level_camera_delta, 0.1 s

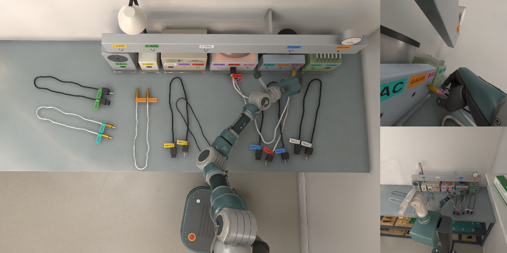R 461 1235 382, 50 73 46, 78 -62 14, 12, tips 15 27 124, 15 66 125, 7 43 74, -10 40 66, -22 39 59. Base. Camera 2125, 0 99 13, 100 0 0

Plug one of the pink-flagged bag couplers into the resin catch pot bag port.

R499502500500501500501t500500500i500500500m500500500r500500500l500500500 B500500500
